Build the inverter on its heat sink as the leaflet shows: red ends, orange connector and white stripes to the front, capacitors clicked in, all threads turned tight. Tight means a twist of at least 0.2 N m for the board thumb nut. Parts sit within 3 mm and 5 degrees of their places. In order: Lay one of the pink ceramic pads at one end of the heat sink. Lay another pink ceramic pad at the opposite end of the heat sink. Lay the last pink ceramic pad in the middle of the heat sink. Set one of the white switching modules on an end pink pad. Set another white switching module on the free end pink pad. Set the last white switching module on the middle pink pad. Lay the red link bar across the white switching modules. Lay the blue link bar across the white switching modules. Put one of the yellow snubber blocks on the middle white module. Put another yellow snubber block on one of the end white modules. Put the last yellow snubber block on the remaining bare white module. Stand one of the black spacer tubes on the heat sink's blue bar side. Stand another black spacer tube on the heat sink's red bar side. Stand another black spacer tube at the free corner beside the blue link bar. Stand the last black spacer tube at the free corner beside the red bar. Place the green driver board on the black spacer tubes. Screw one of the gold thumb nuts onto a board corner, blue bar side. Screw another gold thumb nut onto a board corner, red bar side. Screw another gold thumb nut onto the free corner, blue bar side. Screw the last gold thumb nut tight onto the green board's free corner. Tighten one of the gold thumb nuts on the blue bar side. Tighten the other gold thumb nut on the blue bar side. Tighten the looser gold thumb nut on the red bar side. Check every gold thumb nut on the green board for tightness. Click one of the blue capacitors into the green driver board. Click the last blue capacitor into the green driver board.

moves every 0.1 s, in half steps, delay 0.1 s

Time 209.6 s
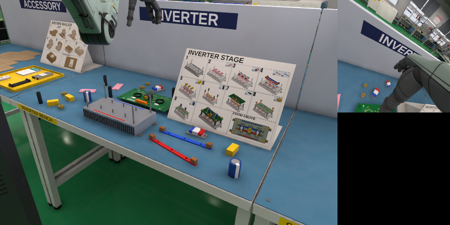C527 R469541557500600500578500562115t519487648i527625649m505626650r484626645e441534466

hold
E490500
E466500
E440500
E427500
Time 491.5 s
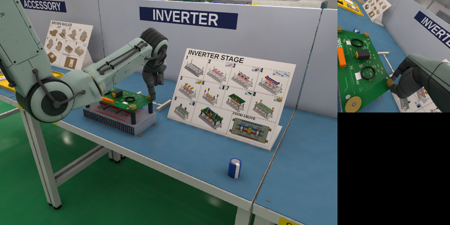C527 R483596475501600505497495600002t512542647i522573650m508554576r487551567e430557382

hold
R497498499500500500500
Rt520539481
hold
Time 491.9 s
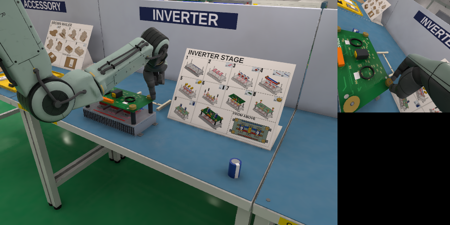C527 R485595476502600505498495600000t518549645i522565648m508554576r487551567e430557382

R486510498t507532484i507468482
hold
R483510497t506523489i505475487m500500502r500500502
R480512494497498504500t505501499i501496498m500500505r500498506
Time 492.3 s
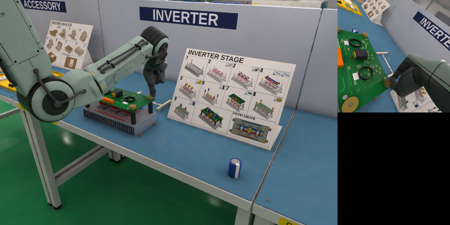C527 R484595476502600506498494600000t515550645i522565648m508554576r487551568e430557382

R480512494t505482503i498515502m500500508r500497511
Rt505477504i497520503m499499510r500498509
Rt507475504i497522503r500499506
Rt506479503i498510501m500499504
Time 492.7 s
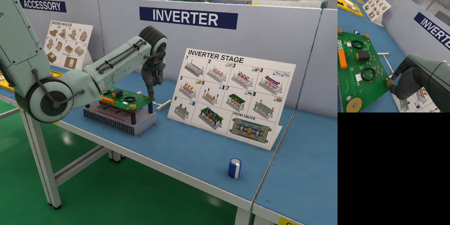C527 R481596475501600505497495600019t519530648i520583650m508553587r487548579e429558381

Rt502495501i500501500m500500502r500500501
R504500500t499503500i500497500
Rt498506500
R499500498
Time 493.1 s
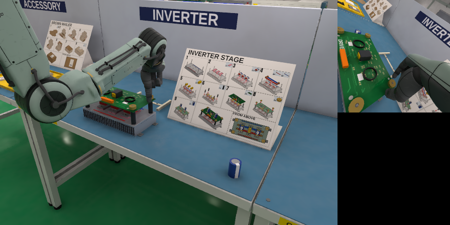C527 R482596475500600504497496600022t520527649i520584650m508552589r487548580e429558382

Rt499503500
R498500501t499501500
hold
R503500501t500499500
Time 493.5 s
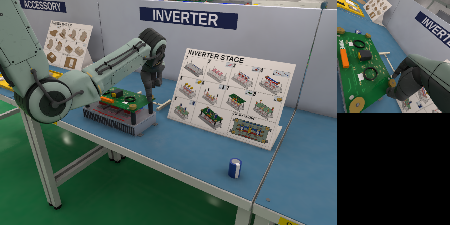C527 R481596475500600504497496600020t519529649i520584650m508552589r487548580e429558381

R505498502
R504498500
R502500499
hold
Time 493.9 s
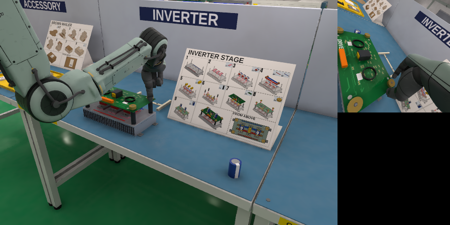C527 R482596475500600504497496600021t519528649i520584650m508552589r487548580e430557382

hold
Rt500504500i500496500
Rt500506500i500494500
Rt500506500i501493500
Rt500506500i501493500
Rt500505500i501493500
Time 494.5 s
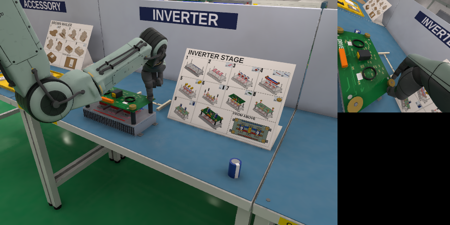C527 R482596475500600504497496600012t519534649i521578651m508552589r487548580e430557382

Rt500501499i500498499
Rt501507498i501492498m500500499r500500499
Rt501515496i502485495m500500496r500500496
Rt502521494i504479493
Rm500500496r500500496
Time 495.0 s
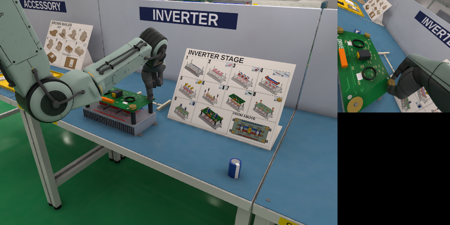C527 R482596475500600504497496600008t520537649i521575650m508553587r487548577e430557382

Rt502521494i503479493m500500496r500500497
Rm500500496r500500497
Rm500500496r500501497
hold
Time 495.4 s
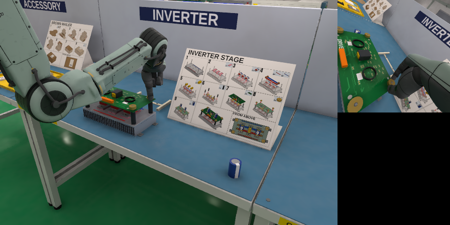C527 R482596475500600504497496600007t519537649i521575650m508553582r487548573e430557382

Rm500500496r500501497
hold
Rt504522492i504477491m500501497r500501497
R500500500500514500500t506535485i507465484
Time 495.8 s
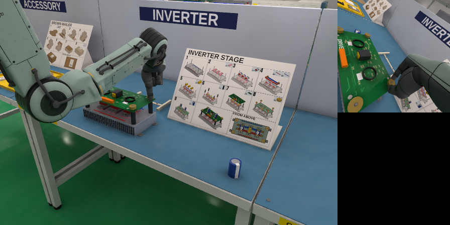C527 R482596475500600504497496600007t519537649i521575650m508553578r487550570e430557382

R500502500500530500500t506541481i508459479r500502499
R499502498500536500500t507542480
R500500500500536500500t508542481i508459479r500501499
R500500500500526500500m500500499
